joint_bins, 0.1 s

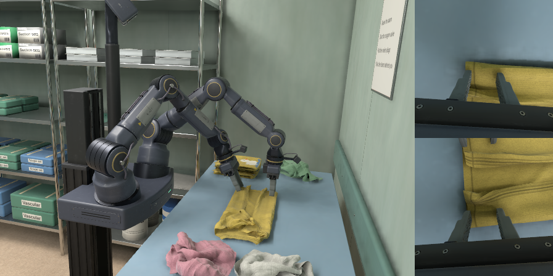R joints -72 70 -29 85 -12 31 67, 444 189 866, 46 0 -89, -1 -100 0, 41. L joints -16 55 -24 73 0 54 1, 583 187 864, 0 -1 -100, -1 -100 1, 41. Torso joints 513. Base. Camera 664 -1173 1409, -25 94 -24, 96 27 3

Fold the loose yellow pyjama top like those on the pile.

129 129 128 127 128 128 128 96 128 129 128 128 128 127 128 94 128 128 128 128
